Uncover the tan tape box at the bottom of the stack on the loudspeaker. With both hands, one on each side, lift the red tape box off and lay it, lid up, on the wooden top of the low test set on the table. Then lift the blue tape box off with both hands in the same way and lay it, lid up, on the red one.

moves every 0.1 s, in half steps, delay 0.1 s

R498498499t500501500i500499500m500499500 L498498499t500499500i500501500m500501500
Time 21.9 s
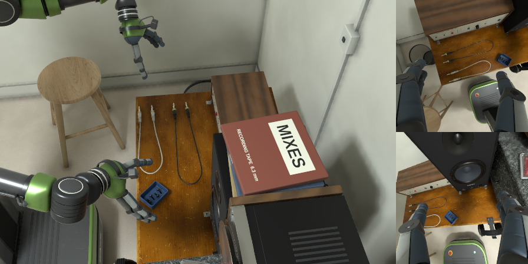C552 R464736388565574519505520402126t500425646i512574647m488574647e347677380 L459736507540591489474500403126t500575645i512426647m488426647e362675496

R501494498497498498500t500509500i500491500m500491500 L502496492501502498500t500491500i500509500m500509500
R504486493492494498500t500512500i500488500m500488500 L510490483504504498500t500488500i500512500m500512500
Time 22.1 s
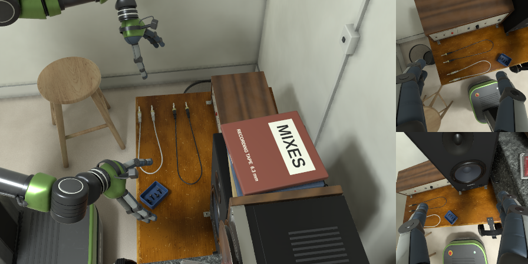C552 R464735387565574518506520402125t500428646i512571647m488571647e347677380 L459736507540591489474500403126t500572646i512429647m488429647e363675496

R511472488485486494500t500511499i500489499m500489499 L522482471510508494500t500489500i500511500m500511500
R519458483479480492500t500510499i500490499m500490499 L532472456514512492500t500489500i500511500m500511500
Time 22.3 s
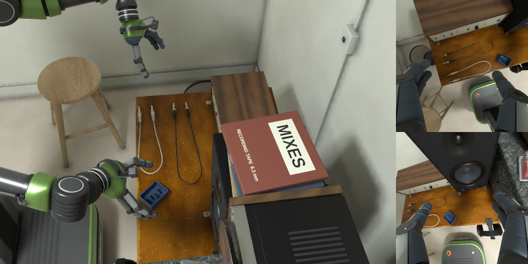C552 R464734387565574518507517402111t500435646i512563647m488563647e348677380 L460736505540591490473501404112t500565646i512436647m488436647e363674496

R526446478474474489500t500511500i500489500m500489500 L542466443518514489500t500489500i500511500m500511500
R531438474469472489500t500512500i500488500m500488500 L547462435519516488500t500489500i500511500m500511500
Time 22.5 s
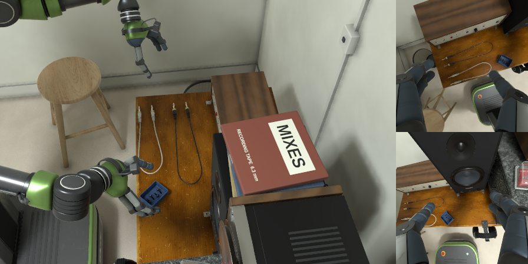C552 R466731386566573517514511402099t500441645i512557646m488557646e349677380 L463733502542590492470506405100t500559646i512442647m488442647e363674495

R532434472468470488500t500512500i500488500m500488500 L550460430520518486500t500489500i500511500m500511500
R532432472467470490500t500512500i500488500m500488500 L553458429520520486500t500489500i500511500m500511500
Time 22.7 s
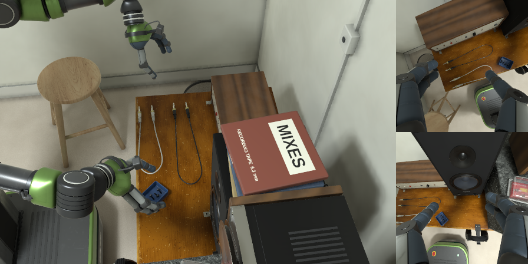C552 R470725383567572516524500403080t500450645i512548647m488548647e353677379 L468730495545589496465513407083t500550646i512451647m488451647e365674493

R530432471465470489500t500512500i500488500m500488500 L553456429520520486500t500489500i500511500m500511500
R530430471465470489500t500512500i500488500m500488500 L550458430521518487500t500489500i500511500m500511500
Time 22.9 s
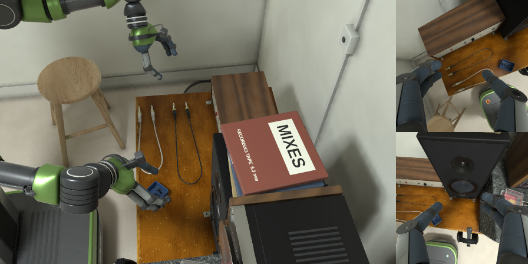C552 R472721381568572516530492405070t500456645i512543647m488543647e355677378 L472727491548588498462519410073t500545646i512456647m488456647e366674493

R530432471465470489500t500512500i500488500m500488500 L548458429521518487500t500489500i500512500m500512500
R533432471465470489500t500512500i500488500m500488500 L548456429520518486500t500488500i500512500m500512500
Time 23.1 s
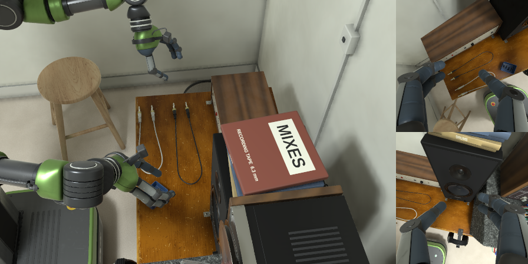C552 R475714379569571514539479410052t500465646i512534647m488534647e360677377 L477723484551586501457527414056t500537646i512464647m488464647e370673490

R532434472465470489500t500512500i500488500m500488500 L548456429520518486500t500488500i500512500m500512500
R532434472465470489500t500512500i500488500m500488500 L550456430520518486500t500487500i500513500m500513500
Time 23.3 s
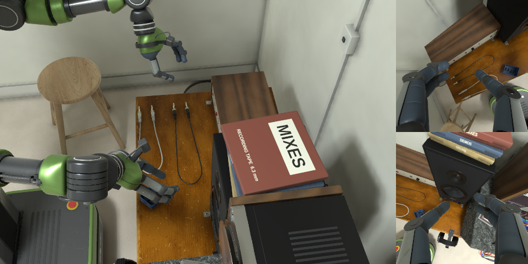C552 R478709376570570513546469417037t500472646i512527647m488527647e364677376 L481720478555584503454534418041t500530646i512471647m488471647e373672489

R534436473465470489500t500504499i500497499m500497499 L548458429520518486500t500494500i500505500m500505500
R534438473465470489500t500515494i500488496m500488496 L548458429521518484500t500489496i500509497m500509497
